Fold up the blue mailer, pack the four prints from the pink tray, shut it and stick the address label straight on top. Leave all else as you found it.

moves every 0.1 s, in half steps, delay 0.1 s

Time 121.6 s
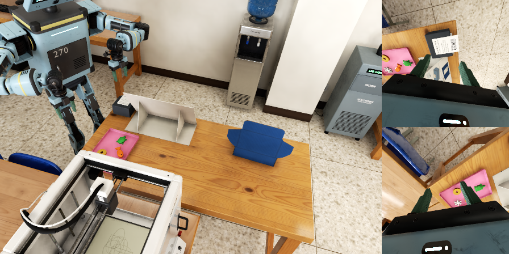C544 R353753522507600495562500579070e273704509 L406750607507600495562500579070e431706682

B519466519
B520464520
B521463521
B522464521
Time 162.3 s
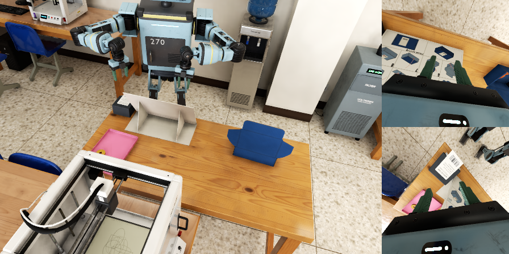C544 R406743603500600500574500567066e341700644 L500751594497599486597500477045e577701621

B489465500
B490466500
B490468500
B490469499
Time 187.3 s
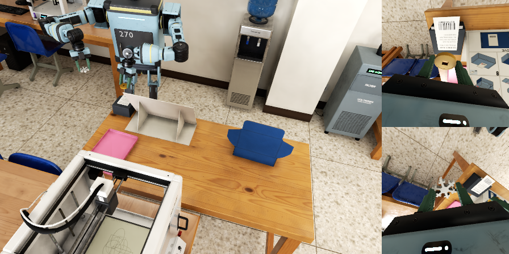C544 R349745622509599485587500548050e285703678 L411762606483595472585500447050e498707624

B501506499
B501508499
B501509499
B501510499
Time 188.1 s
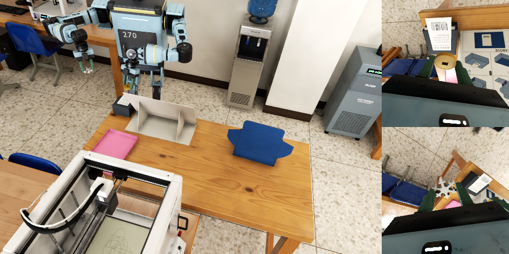C544 R356745621508599485588500548050e293703677 L418762604483595472585500447050e506707622

B502517498
B502519498
B502520498
B502521497
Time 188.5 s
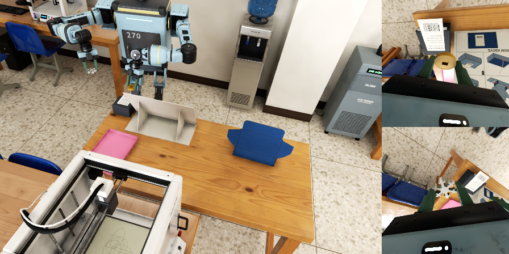C544 R363745620508599485588500547050e300703676 L424762602482595472584500446050e513707619

B502522497
B502524497
B503525497
B503526497
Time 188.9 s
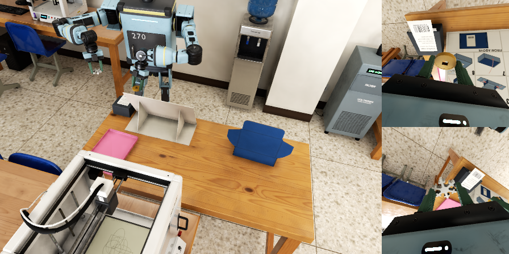C544 R371745618508599485589500546050e310703675 L433762600482595473584500446050e522707616

B503527497
B503529496
B503530496
B503530496
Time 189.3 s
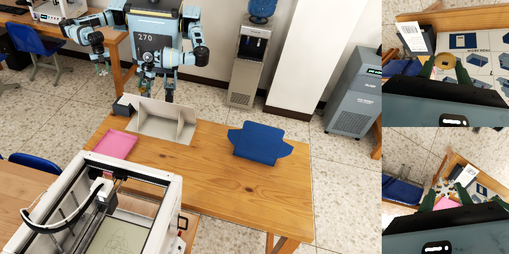C544 R382745616508599485589500546050e322703674 L444762597482595473583500445050e533707613

B503531496
B503533496
B504534496
B504534496
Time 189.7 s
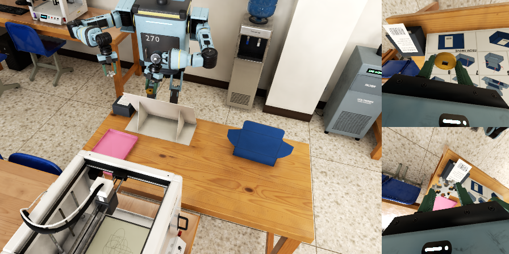C544 R393745614508599485589500545050e331703672 L454762595482595473583500444050e542707609

B504535496
B503536495
B503537495
B504538495
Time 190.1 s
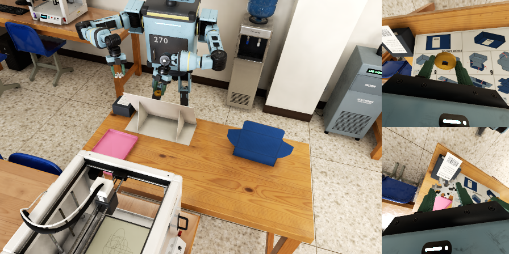C544 R408745611508599485590500543050e349703670 L469762590481595473582500443050e559707603

B504538496
B504539495
B504539495
B504540495
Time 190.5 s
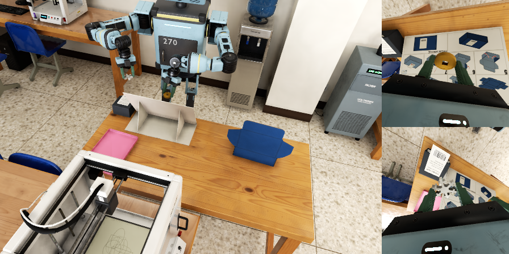C544 R423745607507599485591500542050e365703667 L484762586481595474581500441050e574707597

B504540495
B504541495
B505541495
B505541495
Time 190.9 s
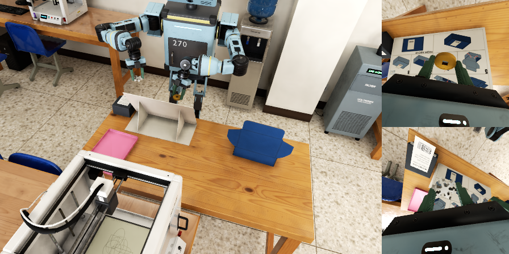C544 R439745603507599485591500541050e382703664 L499762581480595474580500440050e589707591

B504541495
B504542495
B504542495
B504542495
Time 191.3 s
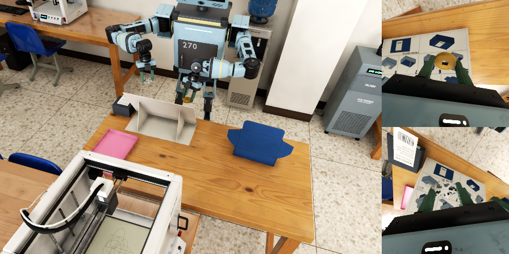C544 R454745599507599485592500539050e398703661 L514762576480595474579500439050e605707585

B504542495
B505541494
B505541494
B504541495
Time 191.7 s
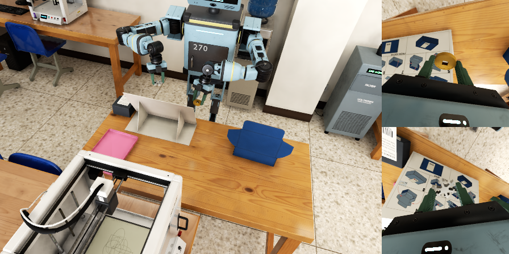C544 R470745595507599484593500538050e415703657 L530762571479594474578500438050e621707578

B504542495
B504541495
B504541495
B504540495
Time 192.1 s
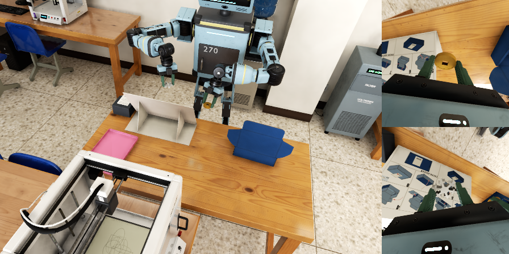C544 R484745591506599484593500536050e428703654 L543762566479594475577500437050e632707573

B504540495
B504539495
B504539495
B504539495
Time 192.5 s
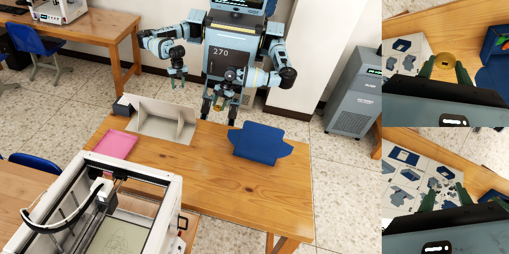C544 R499745586506599484594500535050e444703650 L558762560479595475576500435050e647707566

B504538496
B504537496
B504536496
B504536495
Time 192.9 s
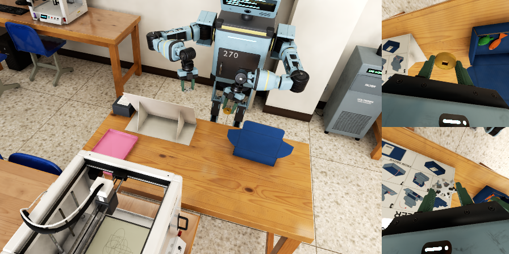C544 R514745581506599484594500534050e459703646 L572762555478595475576500434050e661707559

B504535495
B503534496
B503533496
B503531496
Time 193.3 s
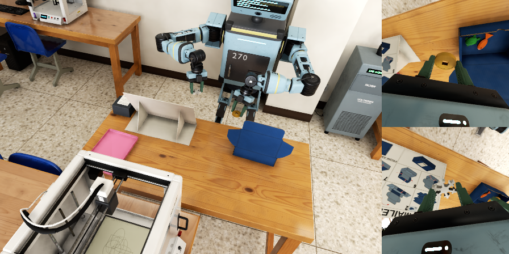C544 R527745576506599484595500533050e473703643 L585762549478595476575500433050e674707553

B503530496
B503530496
B503529496
B503528497
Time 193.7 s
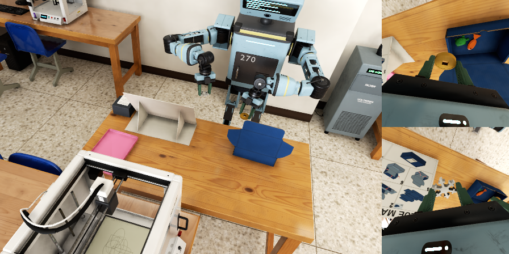C544 R538745573506599484595500531050e485703639 L596762545478595476574500433050e685707547

B503527497
B503525497
B502524497
B502523497
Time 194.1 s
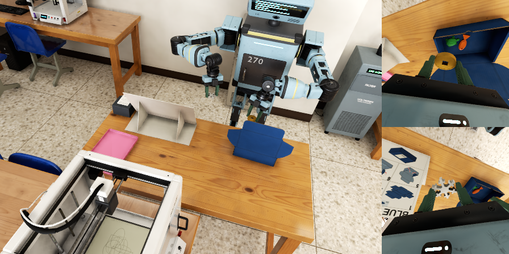C544 R549745568505599484595500530050e498703635 L607762540478595476573500432050e697707540

B502522497
B502520498
B502519498
B502518498
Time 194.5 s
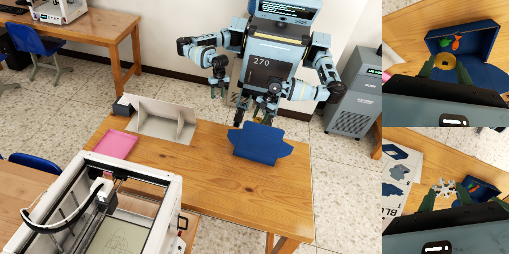C544 R557745565505599484595500530050e506703633 L614762536477594476573500431050e704707536

B502516498
B502515498
B501513498
B501512498
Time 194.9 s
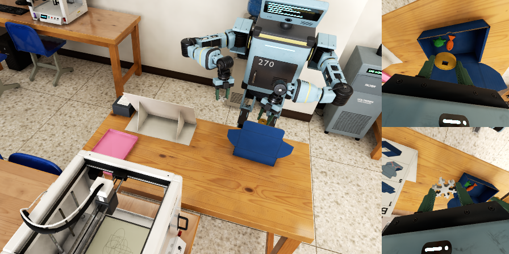C544 R562745563505599484596500529050e511703631 L619762534477594476572500431050e709707534

B501510499
B501509499
B501508499
B501506499
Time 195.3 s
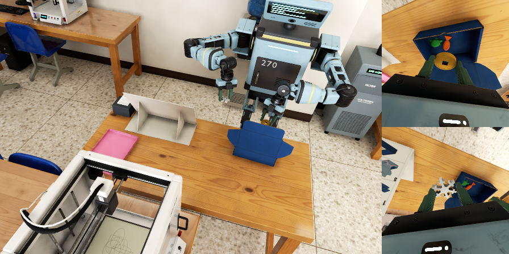C544 R566745562505599484596500529050e516703630 L624762532477595477572500430050e713707531

B500504500
B500503500
hold
hold
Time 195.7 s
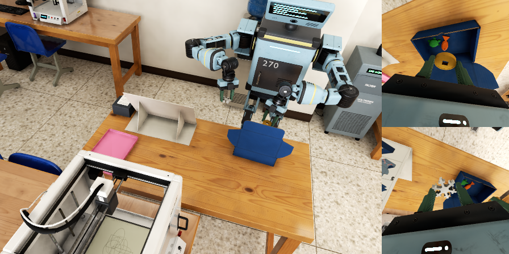C544 R568745561505599484596500529050e517703629 L625762532477594477572500430050e714707531

hold
hold
hold
hold
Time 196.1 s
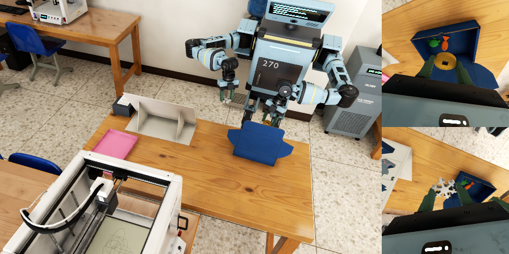C544 R568745561505599484596500529050e517703629 L625762531477595477572500430050e714707531

L500524462502492499500
L497548423503486497500
L497562406505482496500
L495562411503482497500
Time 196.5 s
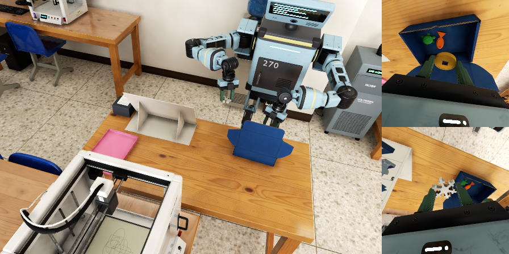C544 R568745561505599484596500529050e517703629 L625769521480595477576500435050e713710531

L498572425503484497500
L499586441501488497500e472534512
L499598466e475540515
L498602488500498500500e481546517
